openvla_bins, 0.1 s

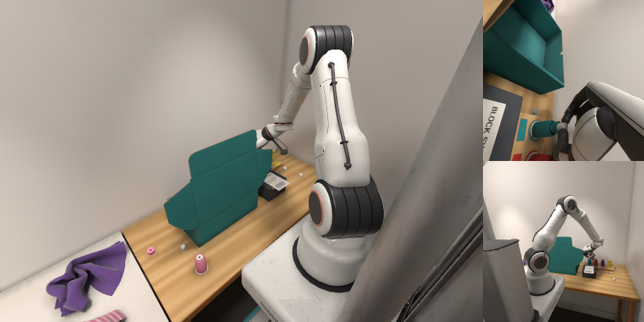R 18 7 1082, -13 54 83, -98 8 -20, 2, tips 24 49 152, 26 81 155, 9 64 89, -14 61 79, -32 60 72. Base. Camera 675, -1 -85 -53

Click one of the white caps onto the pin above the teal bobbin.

128 125 126 128 128 128 0 128 128 128 128 128 128 128 128 128 128 128 128 128 128 128 128 128 128
